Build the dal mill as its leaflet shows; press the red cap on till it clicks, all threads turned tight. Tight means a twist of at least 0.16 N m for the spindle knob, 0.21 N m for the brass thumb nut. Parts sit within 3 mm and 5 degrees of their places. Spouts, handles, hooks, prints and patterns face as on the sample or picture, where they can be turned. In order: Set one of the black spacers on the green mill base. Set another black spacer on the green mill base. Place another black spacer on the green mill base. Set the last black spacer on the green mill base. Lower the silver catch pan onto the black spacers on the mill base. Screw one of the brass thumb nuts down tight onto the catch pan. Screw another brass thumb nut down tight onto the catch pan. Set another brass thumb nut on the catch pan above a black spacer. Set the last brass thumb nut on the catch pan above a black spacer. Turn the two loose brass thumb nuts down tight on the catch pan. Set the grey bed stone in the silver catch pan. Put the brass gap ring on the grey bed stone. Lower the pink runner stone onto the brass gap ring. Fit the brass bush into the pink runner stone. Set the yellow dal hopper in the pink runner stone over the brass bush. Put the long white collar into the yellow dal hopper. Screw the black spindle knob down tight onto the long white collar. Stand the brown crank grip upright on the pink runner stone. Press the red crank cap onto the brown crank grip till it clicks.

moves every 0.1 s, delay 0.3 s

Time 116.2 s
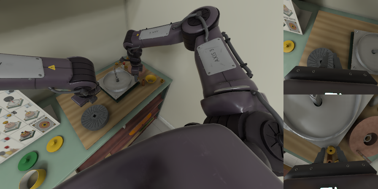C554 R493628378500600500498500600038e547531333 L431608321459586529558500582015e412507262 E475554

R499499498500479500500
R500499498500491500500
hold
hold
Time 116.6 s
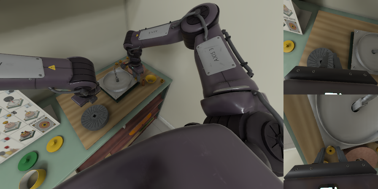C554 R493628378500600500432500573038e545528332 L431608321459586529558500582015e412507262 E475554

hold
hold
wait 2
R501499499500506500500
R501499499500514500500
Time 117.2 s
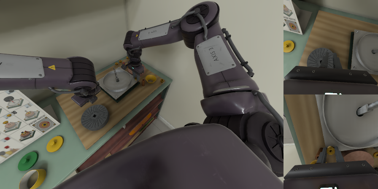C554 R493628378500600500429500570026e545528332 L431608321459586529558500582015e412507262 E475554

R501499499501530500500
R501499499501544500500
R501499499500550500500
R501499498500551500500
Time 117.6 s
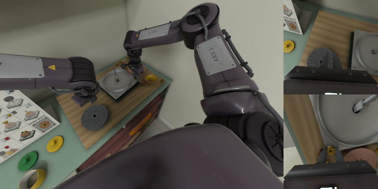C554 R493628378500600500441500581026e546529332 L431608321459587529558500582015e412507262 E475554

R501499498500551500500
R501499498500552500500
R501499498500552500500
R501499498500551500500e496506501
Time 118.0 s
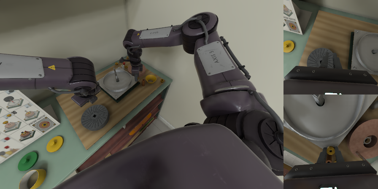C554 R493628378500600500523500597026e549535333 L431608321459587529558500582015e412507262 E475554

R501499498500551500500e494500500
R500499497500551500500e495501500
R500499497500551500500e495501500
R500499497500551500500
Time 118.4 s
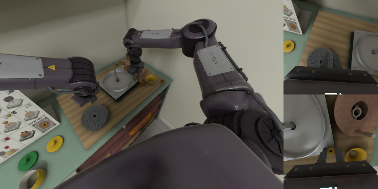C554 R493628378500600500586500552026e550537334 L431608321459586529558500582015e412507262 E475554

R500499497500551500500e494500500
R500499497500551500500
R500499497500551500500e494500500
R500499497500551500500
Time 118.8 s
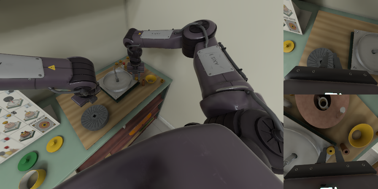C554 R493628378500600500599500485026e550538334 L431608321459587529558500582015e412507262 E475554

R499499497500551500500e494501500
R499499497500551500500
R499499498500551500500e494502500
R499499498500552500500e494497499
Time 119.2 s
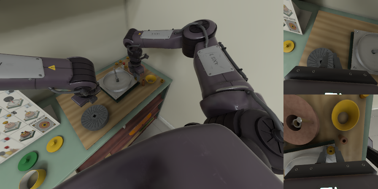C554 R493628378500600500550500414026e550538334 L431608321459586529558500582015e412507262 E475554

R499499498500552500500
R499499498500551500500e497502500
R499499498500551500500e495501500
R499499499500551500500e494501500
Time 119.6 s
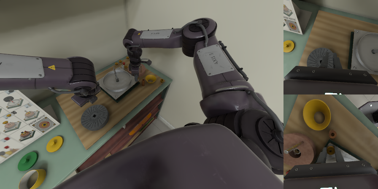C554 R493628378500600500474500404026e549538334 L431608321459586529558500582015e412507262 E475554

R499499499500552501500e497502500
R499499499500549501500e496501500
R499499499500535500500
R500499499500520500500
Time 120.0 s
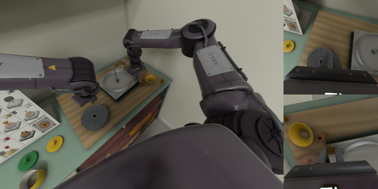C554 R493629378500600500419500442026e549538334 L431608321459586529558500582015e412507263 E475554

R500499499500509500500
hold
hold
R500499499500500500512
